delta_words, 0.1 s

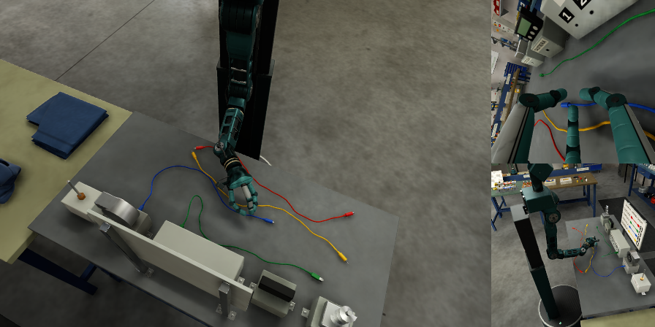R 59 980 449, 35 51 -78, -23 86 46, 25, tips 0 -20 153, 18 10 153, -18 10 152. Base. Camera 1032, 4 83 55, 100 -5 0

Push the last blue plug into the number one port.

R right 30 down 6 tipaway 1 ccw 5 open 1t500500500i501500500m500500500 B500500500
